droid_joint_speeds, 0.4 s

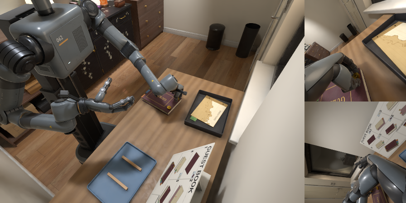R joints -33 23 8 134 -89 33 -127, 430 -171 364, 41 89 21, 87 -31 -38, 96, tips 17 -13 122, 29 106 123, 6 107 125, -18 107 121. L joints 40 13 -48 64 10 -102 122, 611 145 45, -1 -5 -100, -19 -98 5, 14, tips 17 -32 122, 25 -63 124, 6 -62 123, -13 -40 64. Torso joints 743. Camera 716 -585 812, -24 64 -73, 95 30 -5

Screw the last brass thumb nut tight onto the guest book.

[0.00, 0.01, 0.01, 0.00, 0.00, 0.00, 0.01, 0.00, 0.000, 0.000, 0.000, 0.000, 0.000, 0.000, 0.000, 0.000, 0.000, 0.000, 0.000, 0.000, -0.28, 0.76, -0.34, 0.95, -0.01, 0.94, -1.29, 1.00, -0.001, -0.004, -0.001, 0.000, 0.008, -0.002, 0.000, 0.006, -0.002, 0.000, 0.000, -0.010, -0.003]
